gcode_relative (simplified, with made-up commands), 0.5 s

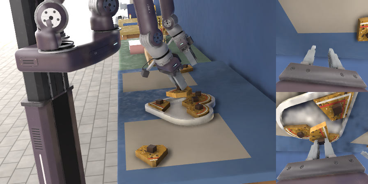R 415 42 104, 32 39 -86, -77 63 0, 21. L 372 474 87, 47 7 -88, -16 99 -1, 44. Base. Camera 744 -1195 498, -36 88 -31, 93 35 -9

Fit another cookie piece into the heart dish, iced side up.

T1 G91 G1 X-26.4 Y49.3 Z-12.6 A0.2 B0.1 C-7.6 S18.7
T2 G91 G1 X-61.9 Y104.5 Z-12.5 A0.1 B-1.6 C-11.1 S43.7
